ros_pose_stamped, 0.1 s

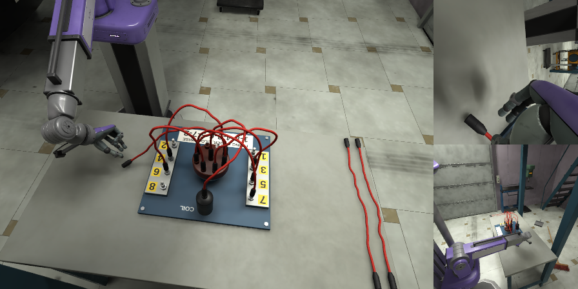R 585 238 63, 11 63 -77, -92 -23 -32, 27, tips 15 26 122, 24 68 123, 6 68 123, -9 32 79, -18 32 70. Base. Camera 1041 622 823, -57 -5 -82, -12 99 2
pose: {position: {x: 0.5848, y: 0.2385, z: 0.0626}, orientation: {x: -0.769, y: 0.540, z: 0.147, w: 0.309}}
gripper: {position: 0.0272}
thumb: {thumb_x: 0.0148, thumb_y: 0.0262, thumb_z: 0.1222}
index: {index_x: 0.0239, index_y: 0.0684, index_z: 0.1229}
middle: {middle_x: 0.0061, middle_y: 0.0685, middle_z: 0.1228}
ring: {ring_x: -0.0086, ring_y: 0.0317, ring_z: 0.0786}
little: {little_x: -0.0178, little_y: 0.0321, little_z: 0.0700}
base: {forward: 0.0000, left: 0.0000, turn_left: 0.000}

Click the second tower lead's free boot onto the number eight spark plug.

pose: {position: {x: 0.5960, y: 0.2391, z: 0.0489}, orientation: {x: -0.751, y: 0.552, z: 0.213, w: 0.291}}
gripper: {position: 0.0275}
thumb: {thumb_x: 0.0149, thumb_y: 0.0262, thumb_z: 0.1222}
index: {index_x: 0.0239, index_y: 0.0682, index_z: 0.1232}
ring: {ring_x: -0.0090, ring_y: 0.0309, ring_z: 0.0780}
little: {little_x: -0.0177, little_y: 0.0323, little_z: 0.0706}
base: {forward: -0.0001, left: 0.0000, turn_left: 0.000}
